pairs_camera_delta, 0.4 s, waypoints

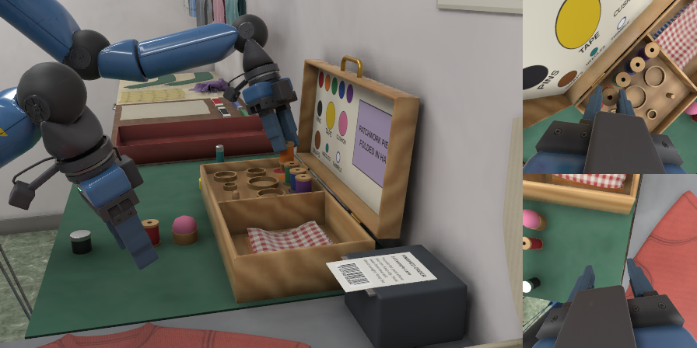R -165 95 770, 33 83 46, 51 25 -82, 60. L 47 -59 1137, 32 95 1, -69 25 -68, 28. Base. Camera 1177, -3 -95 -31

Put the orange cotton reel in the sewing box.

R: position x=+0 y=+0 z=+0 | L: position x=+0 y=+13 z=+4 grip=-28 | base forward=+0 left=+0 turn_left=+0.0
